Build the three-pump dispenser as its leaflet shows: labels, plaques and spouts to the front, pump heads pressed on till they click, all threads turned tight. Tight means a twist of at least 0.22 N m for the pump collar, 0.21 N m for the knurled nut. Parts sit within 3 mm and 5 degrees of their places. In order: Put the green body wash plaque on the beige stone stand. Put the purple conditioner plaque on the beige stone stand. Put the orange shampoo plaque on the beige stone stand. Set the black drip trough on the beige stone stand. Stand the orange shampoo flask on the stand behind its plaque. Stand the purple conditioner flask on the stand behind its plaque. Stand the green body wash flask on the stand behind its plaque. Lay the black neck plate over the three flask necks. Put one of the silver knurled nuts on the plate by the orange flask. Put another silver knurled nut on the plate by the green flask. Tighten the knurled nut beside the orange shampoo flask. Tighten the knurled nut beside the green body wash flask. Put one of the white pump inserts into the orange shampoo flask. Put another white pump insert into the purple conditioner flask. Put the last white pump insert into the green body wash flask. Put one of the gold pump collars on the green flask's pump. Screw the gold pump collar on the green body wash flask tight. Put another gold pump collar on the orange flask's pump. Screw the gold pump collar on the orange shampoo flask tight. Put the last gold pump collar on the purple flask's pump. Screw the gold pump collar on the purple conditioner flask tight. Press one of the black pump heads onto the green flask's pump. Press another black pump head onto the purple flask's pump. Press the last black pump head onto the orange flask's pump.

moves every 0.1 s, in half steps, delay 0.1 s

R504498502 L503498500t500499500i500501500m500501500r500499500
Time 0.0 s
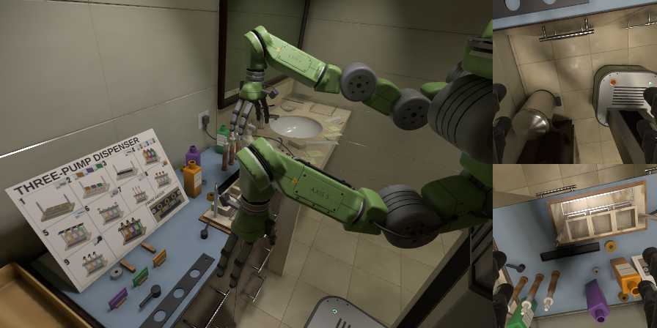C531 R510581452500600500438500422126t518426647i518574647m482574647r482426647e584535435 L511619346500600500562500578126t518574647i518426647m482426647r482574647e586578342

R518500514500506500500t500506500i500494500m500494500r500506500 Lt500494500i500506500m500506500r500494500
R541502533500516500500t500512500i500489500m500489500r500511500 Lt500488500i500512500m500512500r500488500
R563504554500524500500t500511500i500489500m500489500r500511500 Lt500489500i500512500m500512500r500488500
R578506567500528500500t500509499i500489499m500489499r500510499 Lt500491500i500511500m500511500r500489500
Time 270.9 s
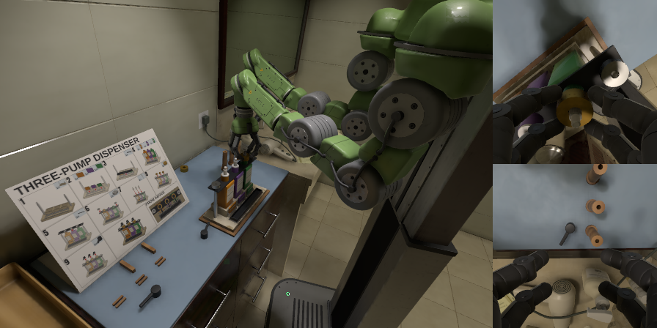C531 R511603516500600500411500546048t519468646i518533646m482532646r482468646e568566471 L508611450505600495592497539027t519521645i518478646m482480645r482520646e547561392

L503498497510500508500t500502501i500498501m500496501
hold
L500500500
hold
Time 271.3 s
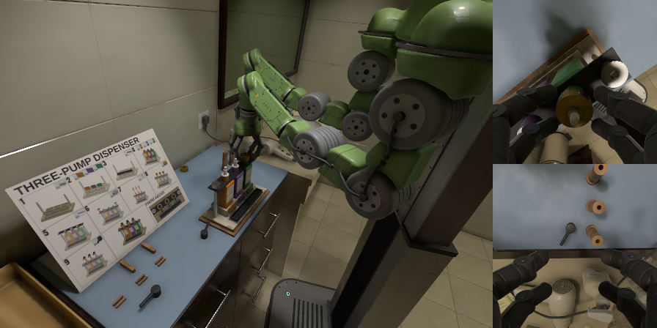C531 R511603515500600500411500546048t519468646i518533646m482532646r482468646e568566471 L508611450500600501592500539034t519525646i518475647m482475647r482525647e551566388

hold
L503498494500502500500t500498500i500503500m500502500r500498500
L503498494500504500500t500493500i500508500m500508500r500492500
L502498496500506500500t500494500i500505500m500505500r500494500
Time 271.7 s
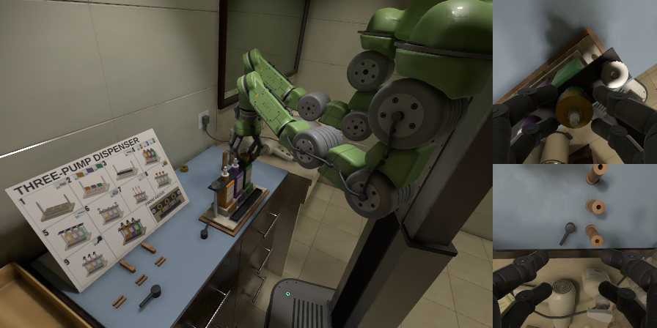C531 R511603516500600500411500546048t519468646i518533646m482532646r482468646e568566471 L508611450500600501592500538033t519525646i518476647m482475647r482525647e551566388

L501498499500512500500t500489496i500517494m500517494r500483494
L500498500500550500500t500499500i500503500m500502500r500498500
L501500499500590500500t500502501i500499500m500503501r500497501
L503498497500608500500t500487495i500521491m500516493r500483493
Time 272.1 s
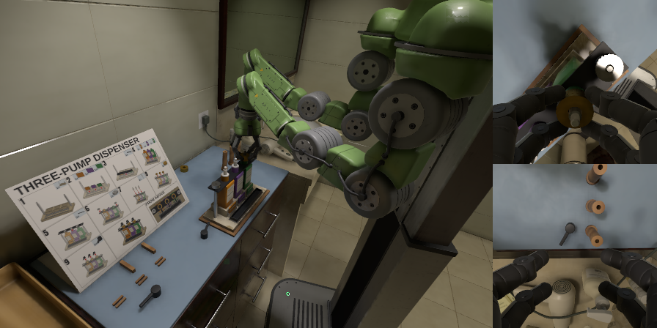C531 R510603516500600500411500546048t519468646i518533646m482532646r482468646e568566471 L508611450500600500599500512019t519517646i518483646m482485645r482515645e551567388

L503500497500612500500t500470484i500542473m500539475r500460474
L503500500501614499500t499462473i500553455m500548457r500452458e499504501
L504496499501614499500t499466477i500550459m500544464r500456464
L506496500500612500500t498468479i500549462m500538469r500462470e498498504
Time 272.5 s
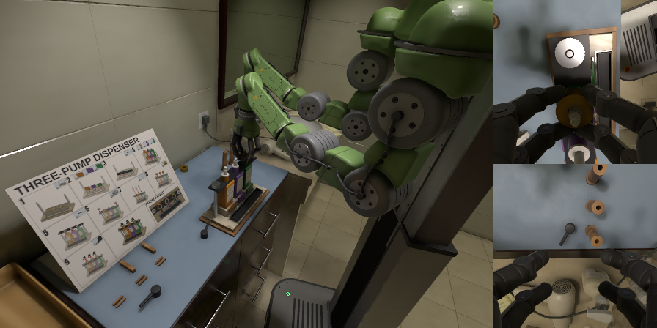C531 R510603515500600500411500546048t519468646i518533646m482532646r482468646e568566471 L507612450501600500575500434012t521513644i518484645m482494643r482506643e550569388

L507496499500612500500t497470481i500548464m500535472r500466473
L509496498500612500500t496472483i500546467m500532476r500467476e496498504
L509496498499614499500t496474484i500544469m500530478r500470478e498492504
L510496496499614499500t496474485i500543471m500528480r500471480e497494506
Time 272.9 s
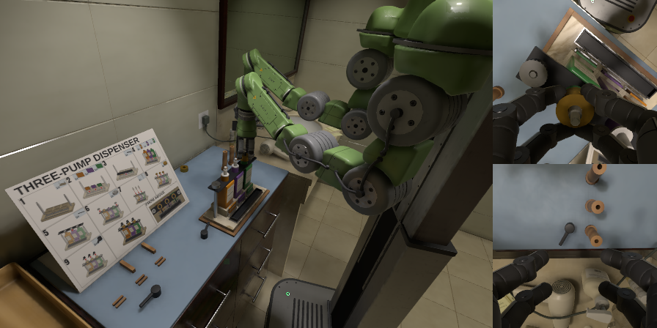C531 R510603516500600500411500546048t519468646i518533646m482532646r482468646e568566471 L507612450500600500501500400012t521512644i518484645m482495642r482506642e550570389

L509496495500614500500t497475486i501542472m501527481r501472481e498498504
L509496495500614500500r501473482e498496504
L509496492497614500500t497476486i501541473m501526482r501473482e498496504
L508496490499614501500i501541473m501525483r501474483e497500506
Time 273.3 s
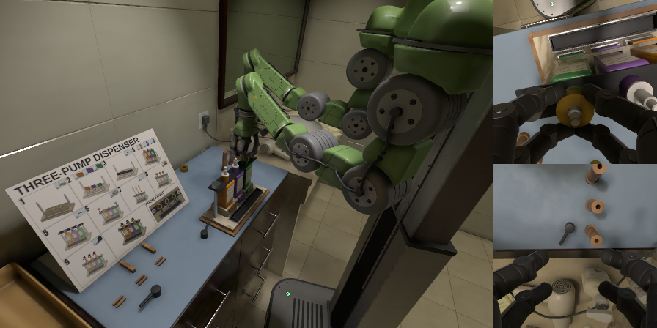C531 R510603516500600500411500546048t519468646i518533646m482532646r482468646e569566471 L507612451500600500425500433012t521513644i518484645m482495642r482506642e550570389

L506496492500612500500i501540474m501524484r501475484e497500503
L505496490500612500500t496476487i501540474m501524484r501475484e497496503
L503496489499614501500i501540474m501524484r501475484e497498503
L502496490499614501500i501540474m501524484r501475484e499500501
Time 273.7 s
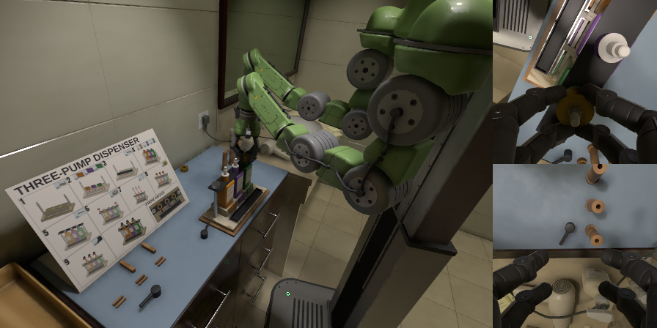C531 R511603516500600500411500546048t519468646i518533646m482532646r482468646e569566470 L508612451500600500401500512012t521513644i518484645m482495643r482506643e550570389

L502496490499612501500t496476487i501539475m501523485r501476485e499500501
L499496490499612501500t496477487i501539475m502522486r502476486e499498501
L498496491500612500500i502539475m502522486r502477486e499498501
L498496491500612500500i502538475m502521486r502477486e499500501
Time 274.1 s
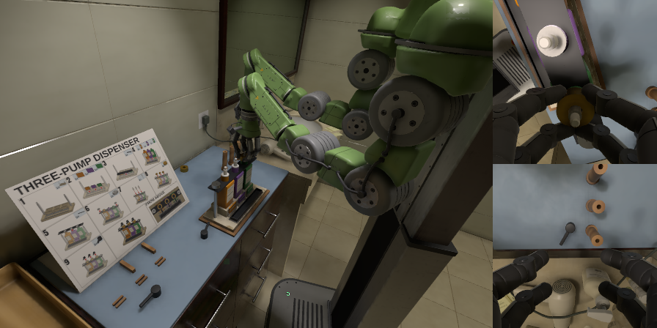C531 R511603516500600500411500546048t519468646i518533646m482532646r482468646e568566471 L509612451499600500435500576013t521513644i518484645m482495643r482506643e551571389

L496496493500612503500i502538476m502521487r502478487
L497496494500614503500i502538476m502521487r502478487
L496496496500606500500i502538475m502521487r502478487
L497496497500566500500i502538475m502520487r502478487
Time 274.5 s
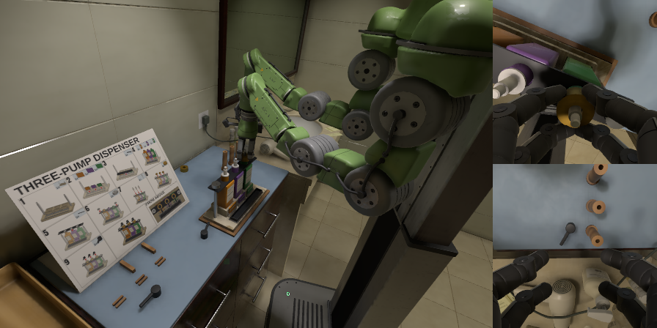C531 R511603515500600500411500546048t519468646i518533646m482532646r482468646e568566471 L509612450500600500523500597013t521513644i518484645m482495643r482506643e550573389

Li502538475m502520487r502479487
Li502538475m502520487r502479487
Li502538475m502520487r502478487
Lt497482491i502531483m502516491r502483491
Lt499494498i501511496m501506498r501494498
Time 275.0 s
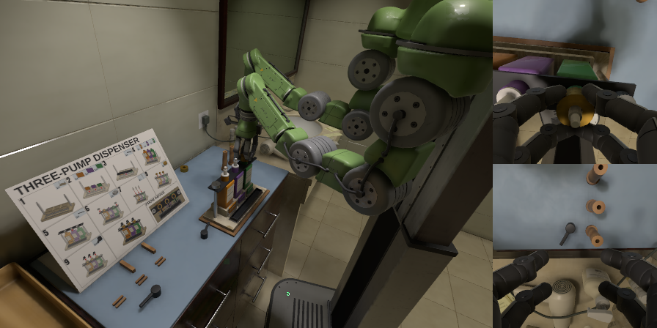C531 R511603515500600500411500546048t519468646i518533646m482532646r482468646e568566471 L509612450500600500542500591013t521513644i518484645m482495643r482506643e550574389

L496496498501496501500t500501500i500499500m500499500r500501500
L497496500501494501500t500501500m500499500
L497496500501486501500t500501500i500499500m500499500r500502500
L497496500500450500500t499502500i500499500m500499500r500502500
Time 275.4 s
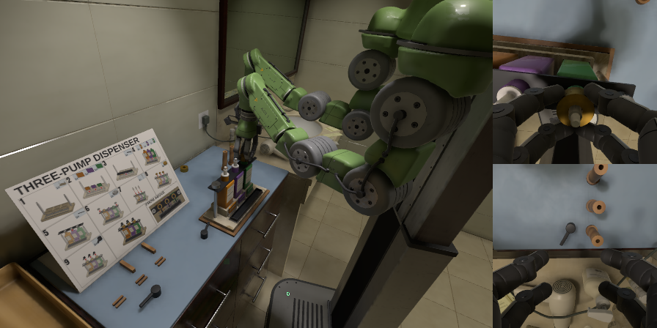C531 R511603515500600500411500546048t519468646i518533646m482532646r482468646e568566471 L509612450500600501539500592017t521515645i518482646m482493644r482507643e550574389

L496496498500410500500t499506500i500495500m500492500r500509501
L496498498499390501500t498509500i500493500m500485501r500516502
L496496498500386503500t498509501i500492500m500481502r500519503
L497498497501386501500t498504501i500497500m500486502r500518503
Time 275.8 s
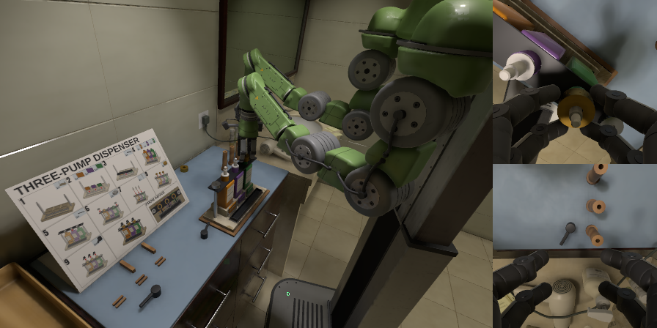C531 R511603516500600500411500546048t519468646i518533646m482532646r482468646e568566471 L508612450499600500476500597030t520523645i518477646m482483644r482517644e550571389

L502498496500388500500t499500501i500500501m500495502r500507502
L504498496500390500500m500501502r500499501
L503498497500390500500e500484500
L503498497500390500500t500499500i500501500m500502500
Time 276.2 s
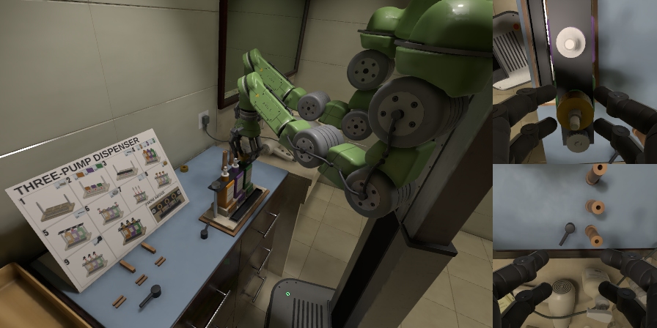C531 R510603516500600500411500546048t519468646i518533646m482532646r482468646e568566471 L508612450499600500412500547033t519525646i518475647m482475647r482526647e551566388

L501498499500390500500
L501500499500390500500r500499500e500486500
L500498497500390500500e499496501
L502498496500390500500e499500501
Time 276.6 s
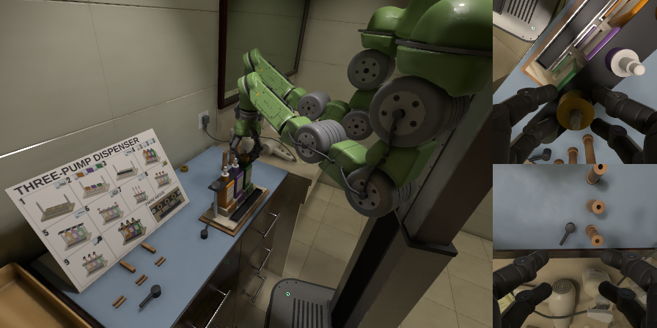C531 R511603516500600500411500546048t519468646i518533646m482532646r482468646e568566471 L508612450500600499406499467032t519524646i518476647m482476647r482524647e551562388

L502498496500390500500e499500501
L503498497500390500500
L501498499500390500500e499498501
Re499500501 L501500499500390500500e497508503
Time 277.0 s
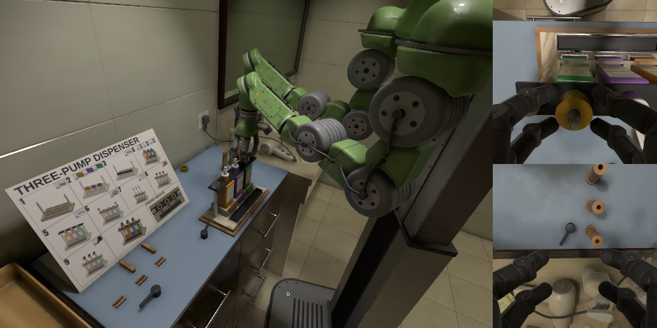C531 R511603516500600500411500546048t519468646i518533646m482532646r482468646e568566471 L508612450500600499460499408032t519524646i518476647m482476647r482524647e551561387

L500500497500390500500
L500498497500390500500
L502498496501390501500
L502498496501390501500
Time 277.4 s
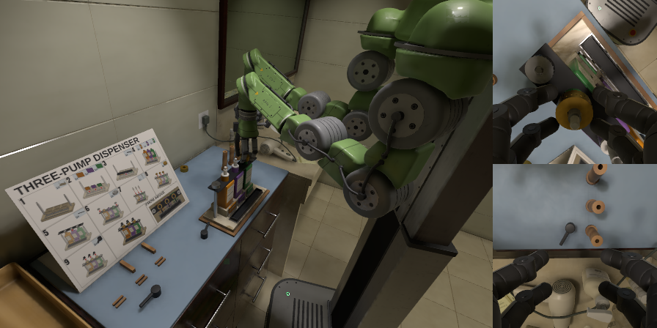C531 R511603516500600500411500546048t519468646i518533646m482532646r482468646e568566471 L508612450501600499531499405032t519524646i518476647m482476647r482524647e551560387

L503498497500392500500
L503498497500390500500
L503500497500390500500
L501498499500390500500
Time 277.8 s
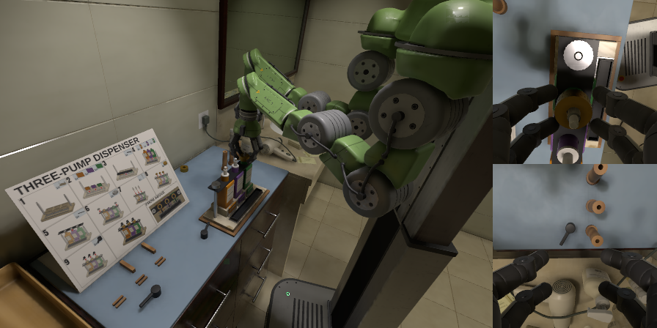C531 R511603516500600500411500546048t519468646i518533646m482532646r482468646e568566471 L508612450501600500591500458032t519524646i518476647m482476647r482524647e552555386

L500496497500390500500
L502498496501390501500
L502500496501390501500
L503500497500390500500
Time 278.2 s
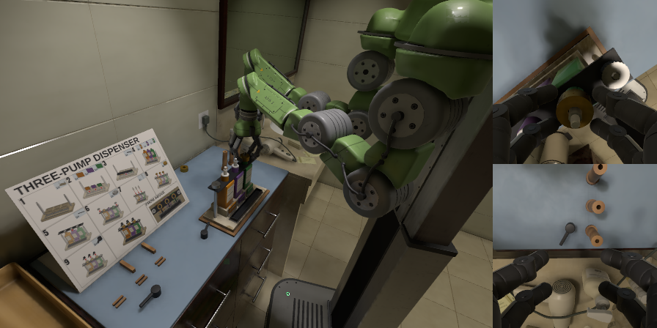C531 R511603516500600500411500546048t519468646i518533646m482532646r482468646e568566471 L508612450500600501588500548032t519524646i518476647m482476647r482524647e552555386

L501498499500398500500
L501498499500436500500
hold
L502498496500496500500
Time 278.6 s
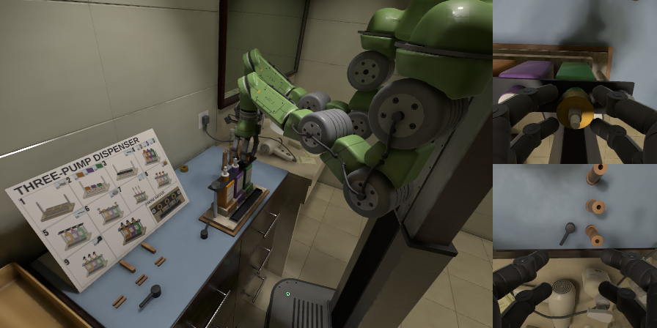C531 R511603516500600500411500546048t519468646i518533646m482532646r482468646e568566471 L508612450500600501547500588032t519524646i518476647m482476647r482524647e552555386

hold
hold
Re499498501 L501500499500504500500t500498500i500503500m500503500r500497500e497514503
Lt500492500i500509500m500505500r500492500
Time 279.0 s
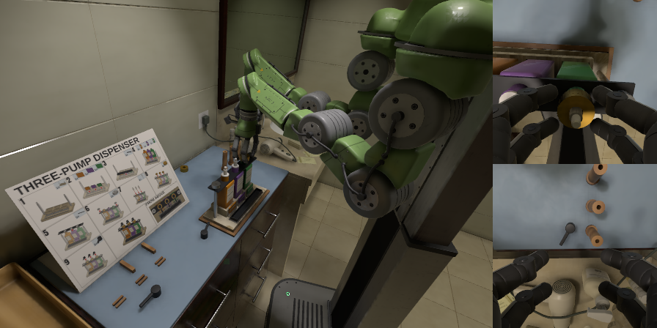C531 R511603516500600500411500546048t519468646i518533646m482532646r482468646e568566471 L508612450500600500546500589032t519524646i518476647m482476647r482524647e552555386

L503498497500504500500t500490500i500505500r500495500
L503498497500512500500t500496500i500506500m500505500r500495500
L503500497500550500500t500501500i500505500m500505500r500495500
L502500496500588500500m500505500
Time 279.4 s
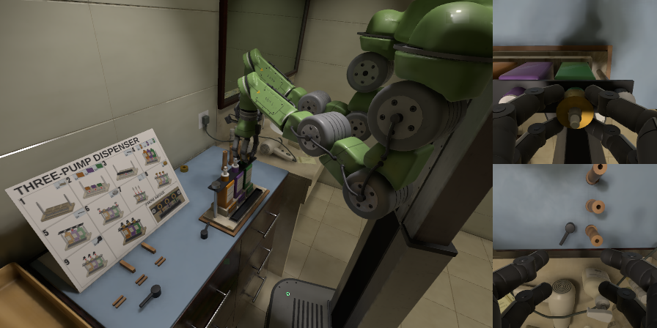C531 R511603516500600500411500546048t519468646i518533646m482532646r482468646e568566471 L508612450500600500550500586019t519517647i518482647m482481647r482518647e552557386

L502500496500606500500t500485494i500520491m500519492r500481491
L501498499500610500500t500471486i500537477m500535479r500464478
L501498499500610500500t500466480i500545467m500540471r500458469
L501496499501610499500t499471483i500542471m500534477r500465476
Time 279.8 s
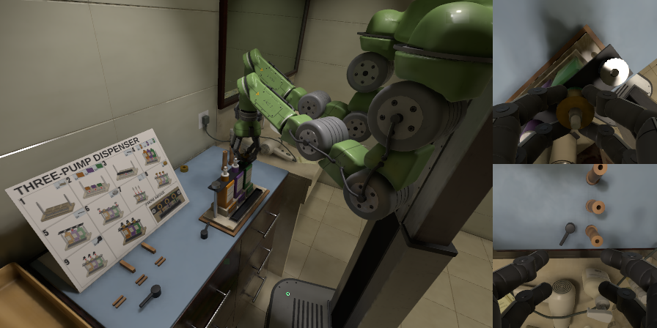C531 R510603515500600500411500546048t519468646i518533646m482532646r482468646e568566471 L508613450500600500598500521011t520513645i518485646m482490644r482511644e551560387

L504496499501610499500t498476487i500537477m500530481r500469480
L504496499503610500500t497480490i500533481m500526485r500473484
L504496499501610499500t497482491i500530483m500523487r500476486
L506496497500610500500t497484492i500528485m500521488r500478488
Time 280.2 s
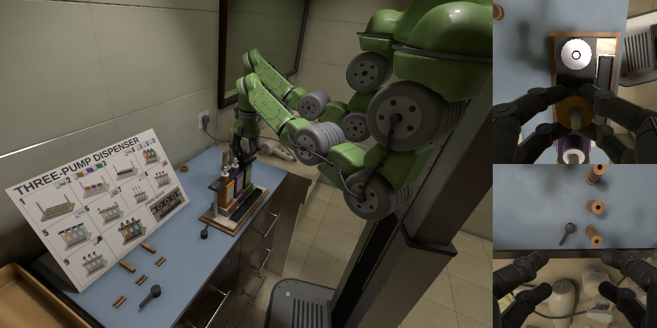C531 R510603516500600500411500546048t519468646i518533646m482532646r482468646e568566471 L507613450500600500582500442010t521512645i518485646m482490644r482510644e551564387

L506496497500610500500t497485492i501527486m501519489r501480489
L506496497500612500500t497485493i501525487m501518491r501481490
L506496497501612499500t497486493i501525488m501517491r501482491
L507496496499610499500i501525487m501518491r501482491
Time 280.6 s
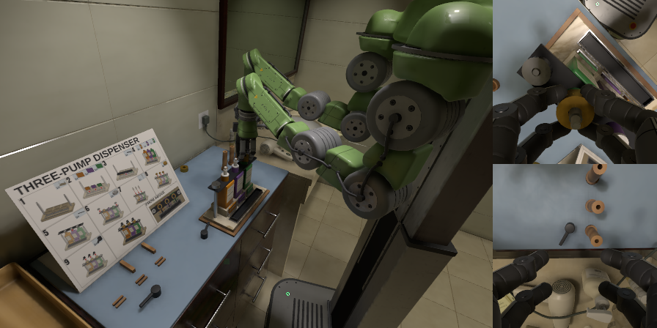C531 R510603516500600500411500546048t519468646i518533646m482532646r482468646e568566471 L507613450500600500513500401011t520512645i518485646m482490644r482510644e551567388

L506496495499610499500
L506496495500610500500
L506496495500610500500t498484492i501528485m501519490r501481490e499502501
L505496493500610500500i501529485m501520490r501480490e499492501
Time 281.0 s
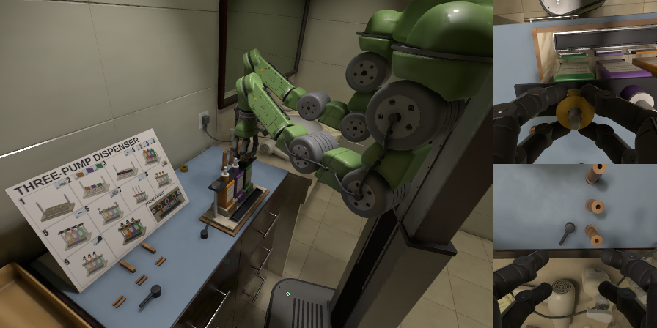C531 R510603516500600500411500546048t519468646i518533646m482532646r482468646e569566471 L508613451500600500444500417012t520512645i518485646m482490644r482510644e550571389

L505496493500610500500e500494500
L505496493499610501500t498483492i501528486m501520490r501480490e500498503
L503496492499612501500i501528486m501519490r501480490e500498503
L502496493500610500500t497484492i501527486m501519490r501480490e499498501
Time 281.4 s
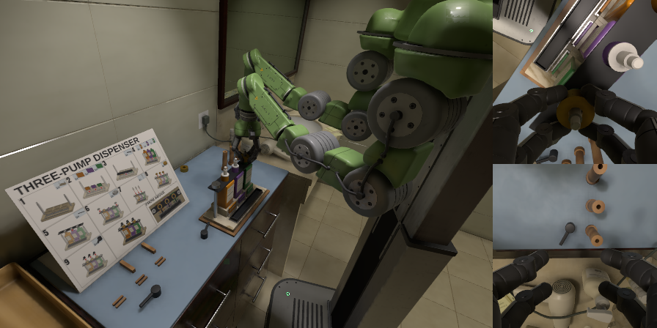C531 R511603516500600500411500546048t519468646i518533646m482532646r482468646e569566470 L508613451499600500400499495011t520512645i518485646m482490644r482511645e550571389

L502496493500610500500i501526487m501518491r501481490
L502496493499610501500i502525487m502517491r502481490e496504504
L500496494499610501500i502527486m502517491r502481490e497498503
L500496494499610501500i502527486m502517491r502481491
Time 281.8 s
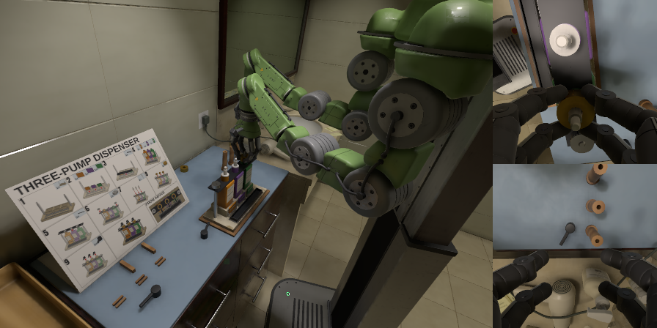C531 R511603516500600500411500546048t519468646i518533646m482532646r482468646e569566470 L508613450499600500429500570011t520513645i518485646m482490644r482511645e550572389

L500496494500610500500i502526486m502518491r502481491
L499496496500610500500i502527486m502517491r502481491
L499496496500610500500i502527486m502517491r502481491
L500496497501602501500i502526487m502517491r502481491
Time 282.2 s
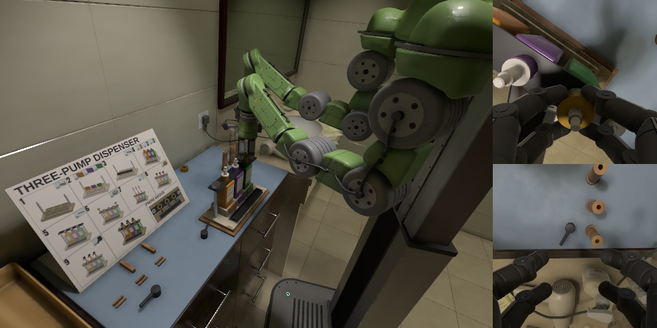C531 R511603516500600500411500546048t519468646i518533646m482532646r482468646e568566471 L508613450500600500493500600011t520513645i518485646m482490644r482511645e550574389

L500496497501564501500i502526486m502517491r502481491
L500496497501524501500i502526487m502517491r502482491
Lt497486494i502523489m502514494r502485493
Lt497484492i502526487m502516492r502483491
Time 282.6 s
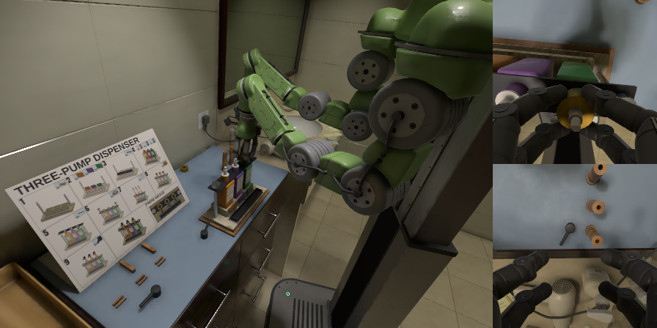C531 R511603515500600500411500546048t519468646i518533646m482532646r482468646e568566471 L508613450500600501542499591011t520513645i518485646m482490644r482511645e549577390

Lt498487494i502521490m502513494r502486493
L500496497500498500500t499495498i501508497m501505498r501495498
L500496497500496500500t500501500i500499500m500499500r500501500
L501496499500494500500t500501500i500499500m500499500r500501500
L501496499500486500500t500501500i500498500m500499500r500501500
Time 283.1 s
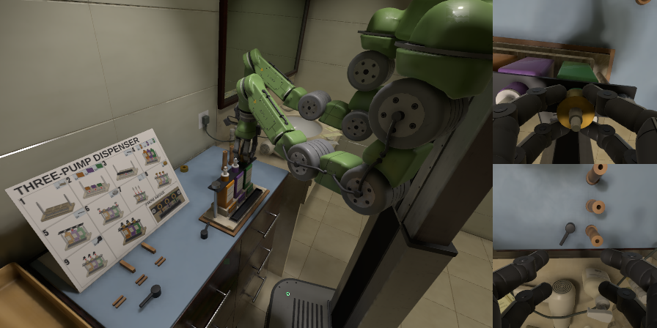C531 R511603516500600500411500546048t519468646i518533646m482532646r482468646e568566471 L508613450500600501540499592015t520515646i518484646m482488645r482512645e549577390

L500496497500450500500t500502500i500498500m500498500r500502500
L500498497500412500500t499506500i500495500m500494500r500508500
L500498500500394500500t498509500i500493500m500489501r500512501
L500498497499388501500t498509500i500495500r500512501
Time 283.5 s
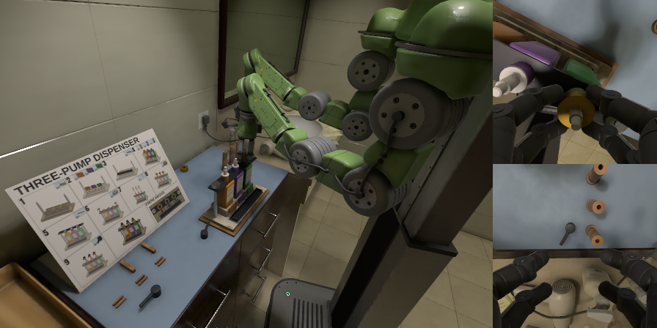C531 R511603516500600500411500546048t519468646i518533646m482532646r482468646e568566471 L508613450500600500496500600023t520519646i518480646m482484645r482517645e550574389

L502500496499388501500t499504500m500494501r500507501
L503500497500390500500t500500501r500502501
L503498497501390501500r500499500
L503498497501390501500
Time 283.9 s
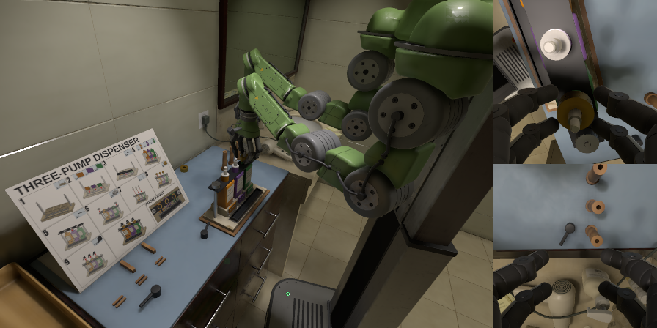C531 R510603516500600500411500546048t519468646i518533646m482532646r482468646e568566471 L508613450499600500423500564032t519525647i518476646m482477646r482525647e550569388

L503498497500392500500r500499500
L501498499500390500500
L500498497500390500500
L500500497500390500500e497490500
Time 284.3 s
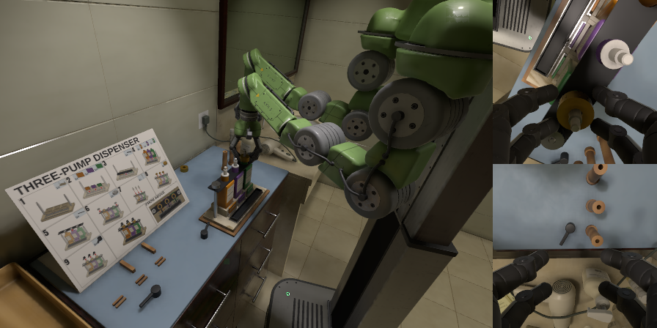C531 R511603516500600500411500546048t519468646i518533646m482532646r482468646e568566471 L508613450499600499401499487032t519524647i518476646m482476646r482524646e551564388

L501498499500390500500e497500503
L503498497500390500500e499502501
L503498497500390500500e497500500
L502500496500390500500e499500499
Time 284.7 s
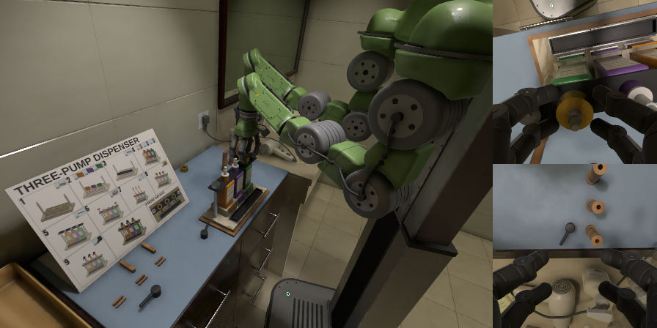C531 R511603516500600500411500546048t519468646i518533646m482532646r482468646e568566471 L508613450500600499442499418032t519524647i518476646m482476646r482524647e551563388

L500500497501390501500e497500500
L500498497501390501500e497502500
L503498497500392500500e497500500
L503498497500392500500e497500500
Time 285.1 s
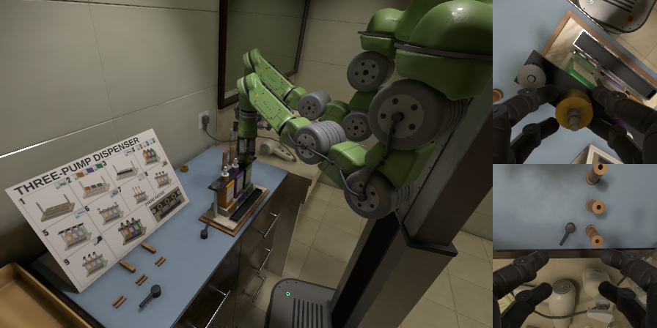C531 R511603516500600500411500546048t519468646i518533646m482532646r482468646e568566471 L508613450500600499521499402032t519524647i518476646m482476646r482524647e551563387

L501498499500390500500e497504500
L502500496500388500500e499502499
L502498496501390501500e499500499
L502498496501390501500e500498497
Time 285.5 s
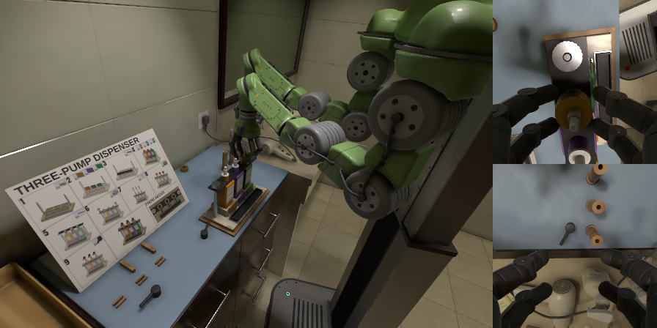C531 R511603516500600500411500546048t519468646i518533646m482532646r482468646e568566471 L508613450501600500586499449032t519524647i518476646m482476646r482524647e551563387

L501498499500390500500e500500500
L501498499500390500500e499504501
L501498499500390500500e500502500
L502498496500390500500e500500500
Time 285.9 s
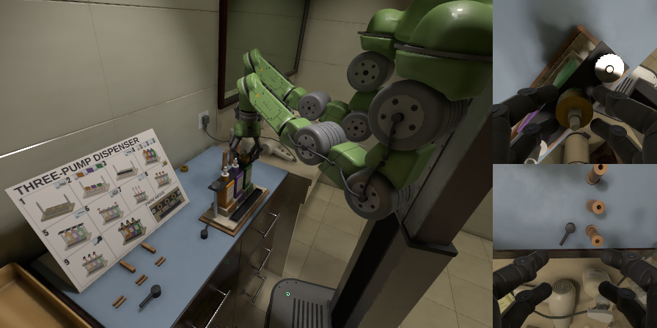C531 R511603516500600500411500546048t519468646i518533646m482532646r482468646e568566471 L508613450500600500596500529032t519524647i518476646m482476646r482524647e551563387

L502498496501390501500
L503500497501398501500e501492499
L503498497500436500500
L501498499500476500500
